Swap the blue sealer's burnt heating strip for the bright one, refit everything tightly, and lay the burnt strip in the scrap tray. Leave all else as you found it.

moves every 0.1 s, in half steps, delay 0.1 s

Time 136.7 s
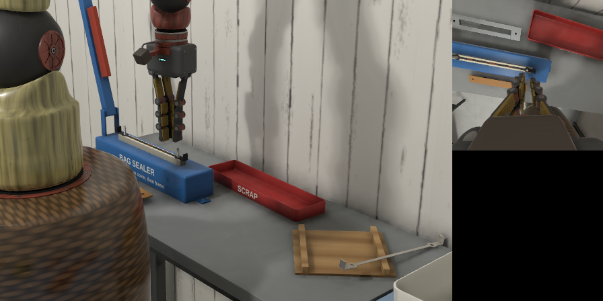C519 R475610597499600501578501437012e448456541

R524528493500524498500
R510532496500512500500
R500530498500504500500
R498524498
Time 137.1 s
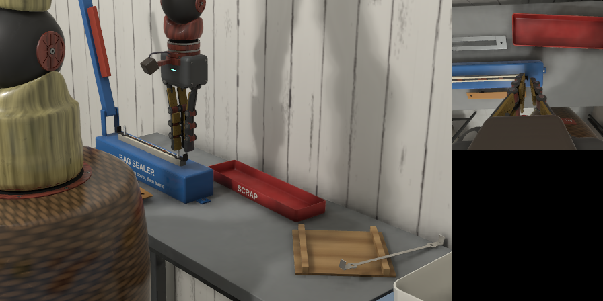C519 R480616596500600500565500424012e452460544

R498514498
hold
hold
R500496496500500500488
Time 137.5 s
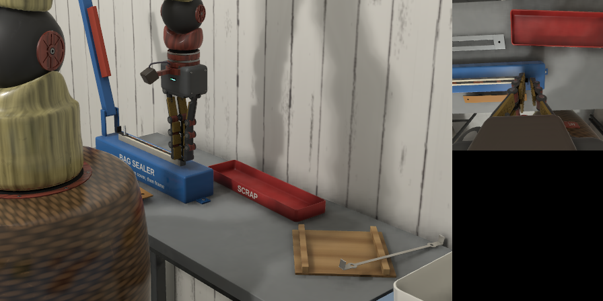C519 R480620596500600500565500424012e453462547

hold
R500496498
hold
hold
hold
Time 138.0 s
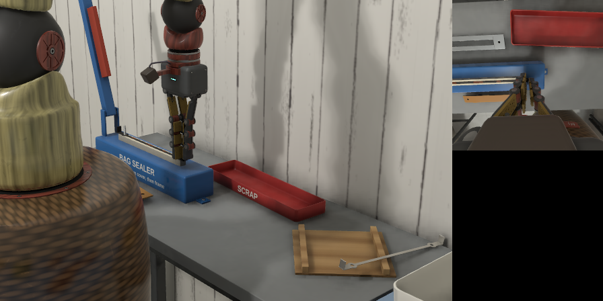C519 R480620596500600500565500424001e453462546

hold
hold
hold
hold
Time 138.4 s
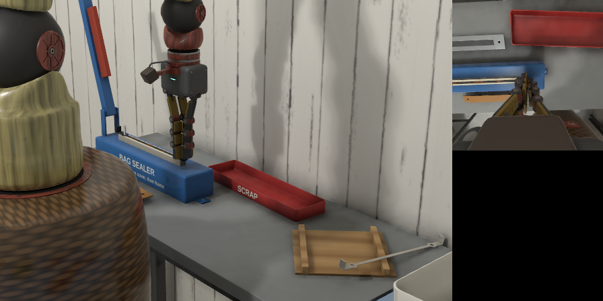C519 R480620596500600500565500424000e453462546

hold
hold
R500490498
R500480498
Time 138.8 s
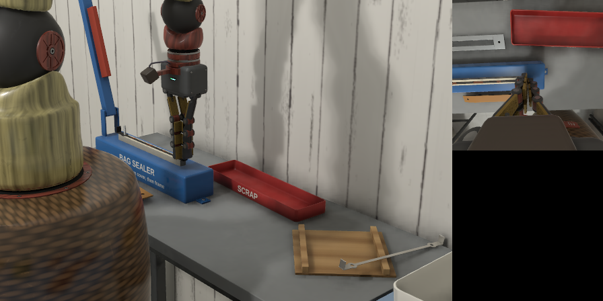C519 R480619596500600500565500424000e453461546

R500472498
R498468496
R498468498
R500468498
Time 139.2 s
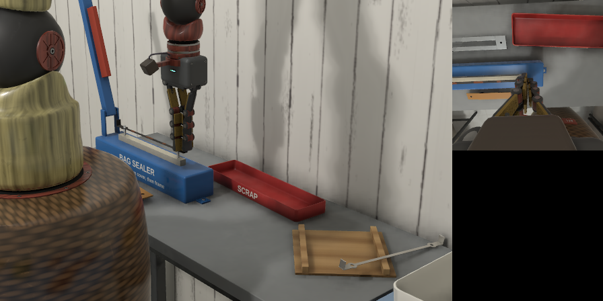C519 R480614596500600500565500424000e451459543

R500470498
R500472498
R498482496
hold
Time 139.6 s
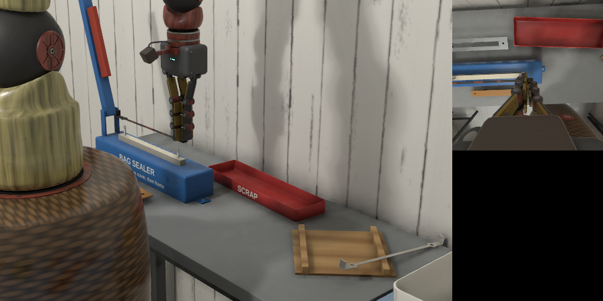C519 R480609596500600500565500424000e450457540

hold
hold
R500496498
R502496498
R510496492
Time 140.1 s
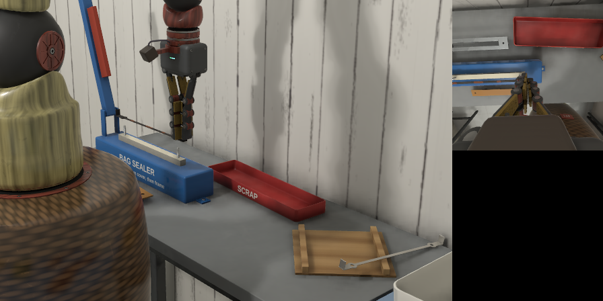C519 R480609596500600500565500424000e450456540

R523496487
R547496476500502500500
R570496467500504498500
R586498458500504498500
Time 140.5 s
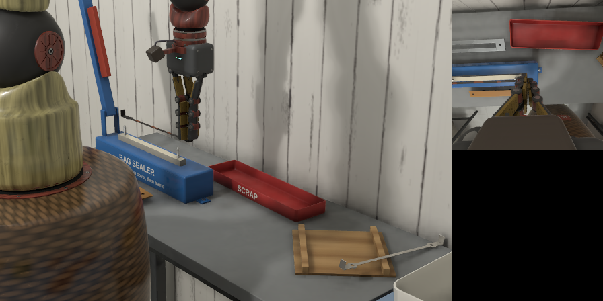C519 R485609594500600500565500424000e452456539

R594498454500504498500
R598498452500504500500
R598496452500504498500
R598496450498504498500
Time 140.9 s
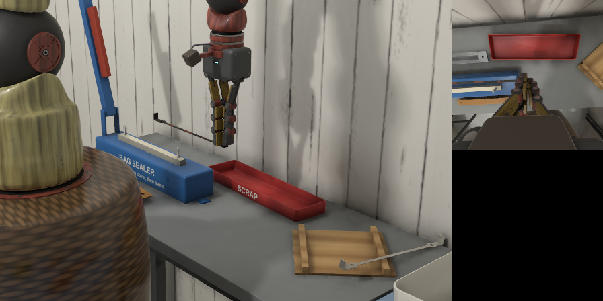C519 R503609586499600501562501422000e461458536

R598498452498504498500
R596506454500504498500
R588516456500504498500
R570532465
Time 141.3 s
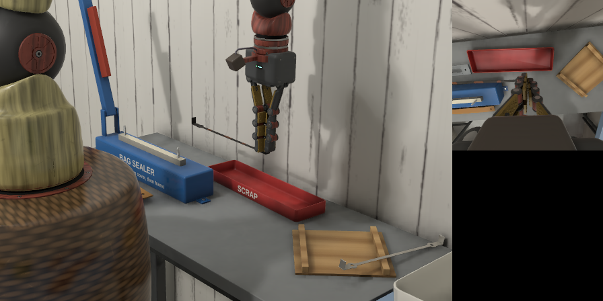C519 R523610576499600501560501420000e471460533

R549544474498502498500
R529556485
R514558491
R504550494
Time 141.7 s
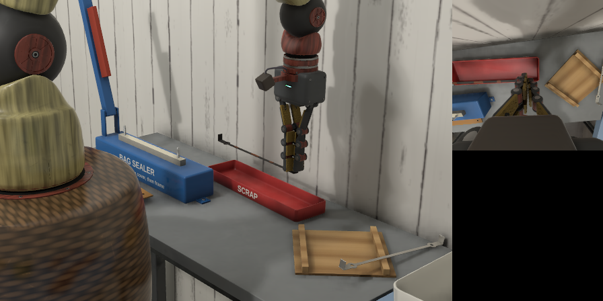C519 R535618571499600500559500419000e481467534

R500532496
R498514498
hold
hold
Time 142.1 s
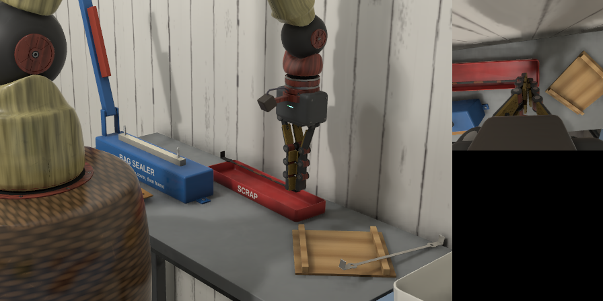C519 R535626571500600500559500419000e484471537

hold
hold
R502508498
R502520496
R500536496502498500500
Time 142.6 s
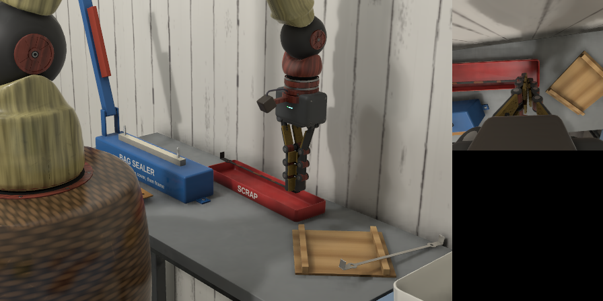C519 R535628571500600500559500419000e486473537

R500542496
R500536496
R500522498
hold
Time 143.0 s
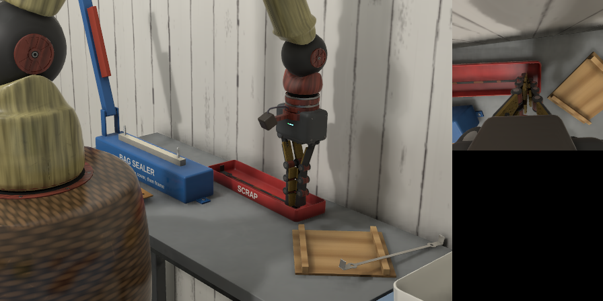C519 R536635570500600500559500419000e489477539

R498500498
hold
hold
hold
